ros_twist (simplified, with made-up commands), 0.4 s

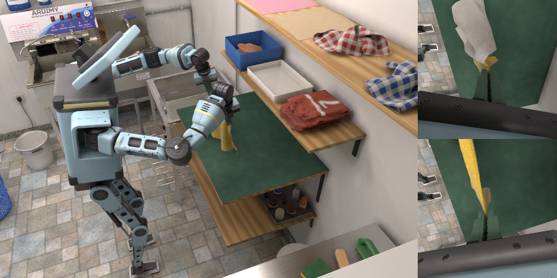R 573 -224 1151, 19 21 -96, 98 0 19, 4. L 570 47 1150, 18 -3 -98, 95 -25 19, 3. Base. Camera 154 -1411 2092, 20 75 -64, 95 -30 -5

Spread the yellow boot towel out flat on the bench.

right_twist: {linear: {x: -0.023, y: -0.080, z: -0.001}, angular: {x: 0.00, y: 0.05, z: 0.01}}
right_gripper: {position: 0.000}
left_twist: {linear: {x: -0.026, y: -0.078, z: 0.001}, angular: {x: -0.06, y: 0.04, z: -0.02}}
left_gripper: {position: 0.000}
cmd_vel: {linear: {x: 0.000, y: 0.000}, angular: {z: 0.000}}
